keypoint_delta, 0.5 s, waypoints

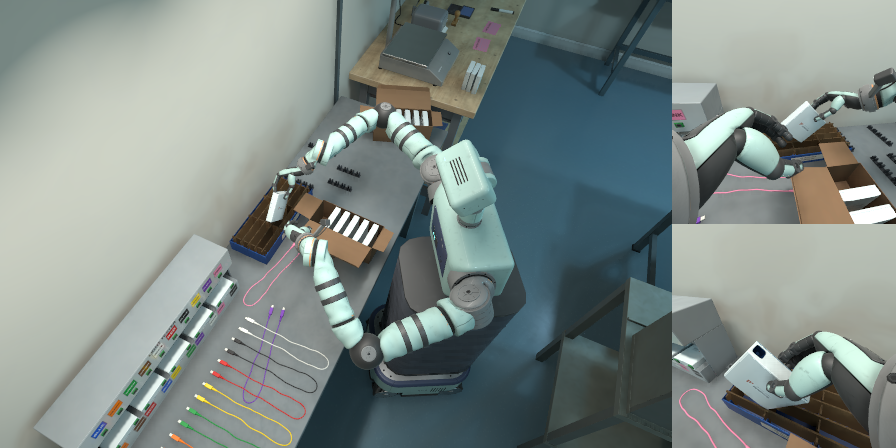R -151 1141 931, -26 68 -69, -92 5 39, 18, tips 12 24 105, 20 53 106, 5 54 105. L -70 1085 761, 24 66 71, 96 -3 -29, 28, tips 12 -19 105, 20 -60 105, 6 -60 105. Base. Camera 1348, 3 81 58, 100 -3 0

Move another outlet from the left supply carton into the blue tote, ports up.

R484484543491560591520553582t502516496i499491497m500495498 L558491616473561420485558425t500500499i500500500m500501499
